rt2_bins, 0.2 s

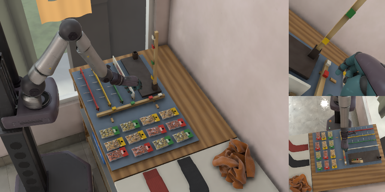R 579 99 131, 29 0 -96, 95 16 29, 29, tips 15 17 124, 15 78 126, 6 43 74, -10 40 66, -21 39 60. Base. Camera 360 -1272 1501, 14 69 -72, 98 -18 1

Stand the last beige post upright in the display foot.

0 121 121 113 128 157 134 178 128 128 128 128 128 128 128 128 128 128 128 128 128 128 128 128 128 128
